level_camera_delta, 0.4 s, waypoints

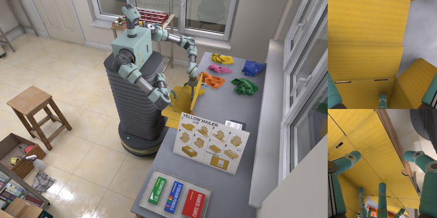R 16 1267 1219, 34 93 -13, -12 18 98, 91, tips 0 -53 146, 46 27 146, -46 26 147. L 233 1281 1350, 17 98 4, 95 -18 24, 142, tips 0 109 127, 97 -54 128, -96 -54 128. Base. Camera 2036, -2 75 67, 100 3 0

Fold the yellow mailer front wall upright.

R525501490500500500501t500500500i500500500m500501500 L500511503503500497500t500500500i494500503m505499502 B500500500
